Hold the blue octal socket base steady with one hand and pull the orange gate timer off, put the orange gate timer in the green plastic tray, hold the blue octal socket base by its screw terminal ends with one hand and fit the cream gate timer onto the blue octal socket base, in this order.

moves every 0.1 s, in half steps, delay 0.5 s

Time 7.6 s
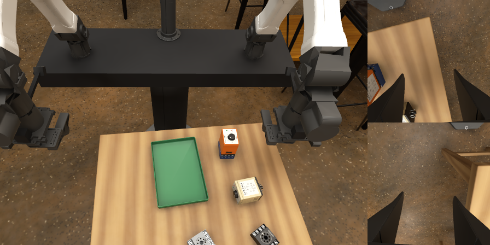C554 R417646346499600500600501503075 L568646350501600500600499502075

hold
R510496506495490497500 L497486501498500499500
R525488512487474495500 L492462502495500497500
R543478522479456493500 L486430504490500494500
R558468531472440489500 L480396503483502493500
R568462534466432487500 L470382499476504489500
R572462539461428487500 L462384502468504487500
R574462540460426489500 L453408506464502486500
R574464540460424489500 L450434511460502489500
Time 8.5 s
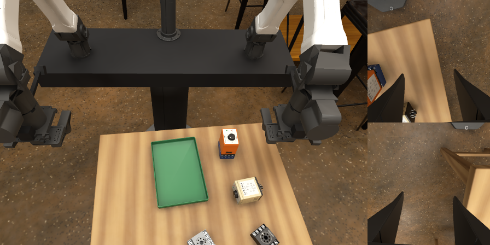C554 R421645347502600495599499515075 L567642351502600500600498502075

R574464540459424491500 L448464514459500491500
R573464542459426491500 L449484517458500492500
R573462542457426491500 L445498515456500496500
R573462542454428492500 L445504515454498499500
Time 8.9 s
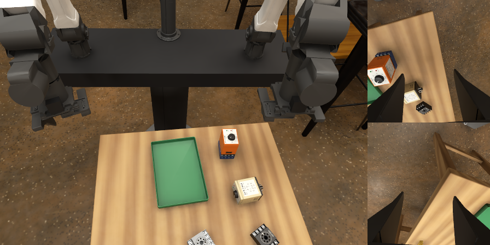C554 R432639353515596477584500554075 L561625351508598483600492500075

R573462542454428492500 L446514513455498502500
R574464544452428491500 L446524513455498507500
R574466544451428493500 L449550512458498508500
R574466544449430492500 L455580511465498510500
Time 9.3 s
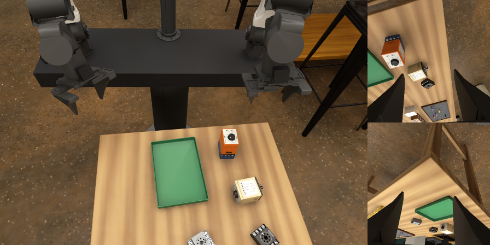C554 R445633359533588465554514583075 L552621353512591460599488502075

R575466543447432493500 L463604509472498509500
R572464543444432489500 L473612507477498508500
R572464543444434489500 L482600508482498508500
R572462543442436488500 L489586507488498505500
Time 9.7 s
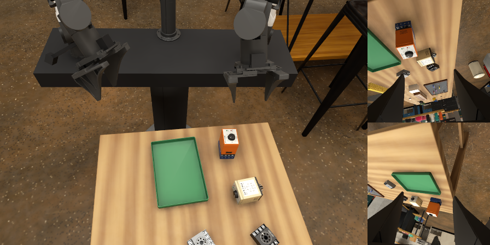C554 R457626366552575459518537591075 L542625355510578438600492505075

R573464546441436487500 L493562508492498502500
R573464549439438486500
R571466550439442486500
R569466549440446484500
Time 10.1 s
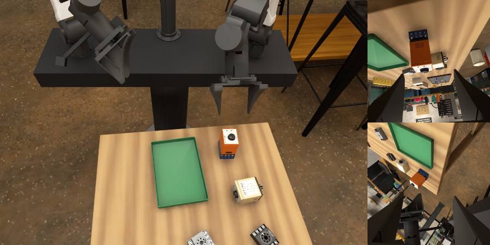C554 R469620373571559462487564576075 L536642356506568427600498506075

R561468542445452483500
R553472537452458484500
R538484526466470487500
R521496516482482495500
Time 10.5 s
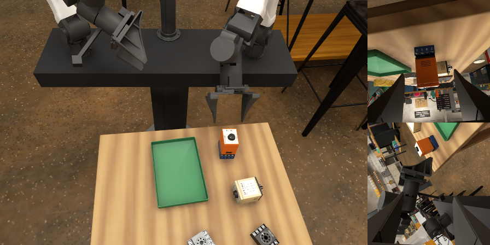C554 R482614380587542473471586541075 L535648356505566425600500507075

hold
hold
L503510502
L501514487497500501500
